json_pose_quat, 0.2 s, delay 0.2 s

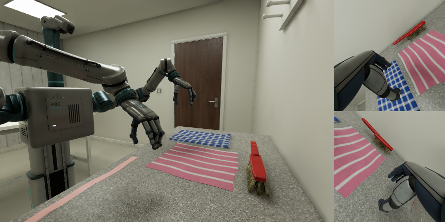R 566 44 1038, -1 0 -100, 98 22 -1, 64, tips 15 8 122, 21 88 123, 4 86 123, -12 88 120, -28 91 103. L 499 403 1133, -1 0 -100, -97 -22 1, 64, tips 15 -8 122, 21 -88 123, 4 -86 123, -12 -87 120, -28 -91 103. Camera 879 -296 1193, -57 81 -13, 82 57 0
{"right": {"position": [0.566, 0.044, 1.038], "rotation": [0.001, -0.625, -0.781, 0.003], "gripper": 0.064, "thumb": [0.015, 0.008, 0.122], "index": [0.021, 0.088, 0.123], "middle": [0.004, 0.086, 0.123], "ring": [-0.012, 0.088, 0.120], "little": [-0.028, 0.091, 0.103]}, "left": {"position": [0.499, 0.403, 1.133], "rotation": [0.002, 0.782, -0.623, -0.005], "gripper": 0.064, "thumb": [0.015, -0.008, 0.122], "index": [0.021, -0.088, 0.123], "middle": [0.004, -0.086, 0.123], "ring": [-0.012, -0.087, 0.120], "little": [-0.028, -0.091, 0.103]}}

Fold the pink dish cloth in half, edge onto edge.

{"right": {"position": [0.605, 0.084, 1.018], "rotation": [0.003, -0.646, -0.763, 0.000], "gripper": 0.043, "thumb": [0.015, 0.018, 0.122], "index": [0.021, 0.075, 0.123], "middle": [0.004, 0.075, 0.123], "ring": [-0.012, 0.077, 0.120], "little": [-0.028, 0.084, 0.106]}, "left": {"position": [0.554, 0.398, 1.066], "rotation": [0.001, 0.764, -0.645, -0.002], "gripper": 0.044, "thumb": [0.015, -0.018, 0.122], "index": [0.021, -0.076, 0.123], "middle": [0.004, -0.076, 0.123], "ring": [-0.012, -0.077, 0.120], "little": [-0.028, -0.079, 0.107]}}
